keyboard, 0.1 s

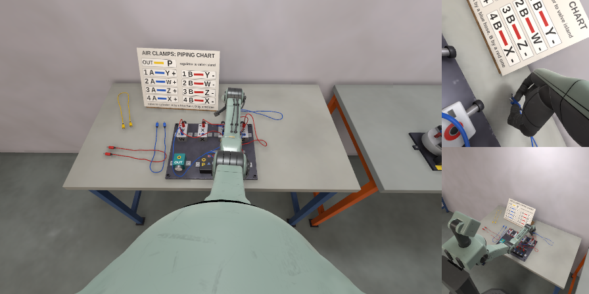R 64 778 753, 30 95 10, -34 0 94, 1, tips 22 41 128, 25 69 130, 8 54 76, -14 52 67. Base. Head 0 56. Camera 811, 0 83 56, 100 0 0

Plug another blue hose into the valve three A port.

> d4 r8 s1 x1
